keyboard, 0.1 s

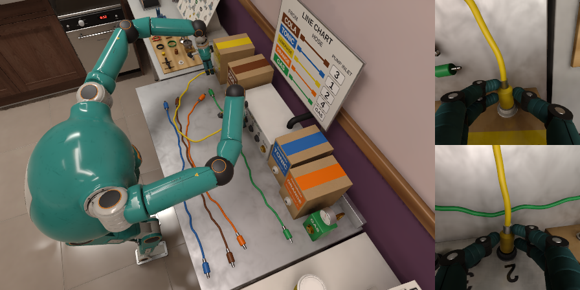R 96 936 749, 13 96 26, -42 -18 89, 17, tips 0 -19 145, 12 14 146, -12 17 147. L -38 938 1076, 19 98 1, -13 2 99, 18, tips 0 15 144, 12 -19 145, -12 -20 147. Base. Camera 995, 0 83 55, 100 0 0

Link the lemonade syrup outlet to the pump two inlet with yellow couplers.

R> a4 r11 s4 k1 e1 z8 thumb 0 -2 1 index 0 5 1 middle 0 3 1 L> a2 r5 s1 q1 z5 index 0 -3 0 middle 0 -3 0
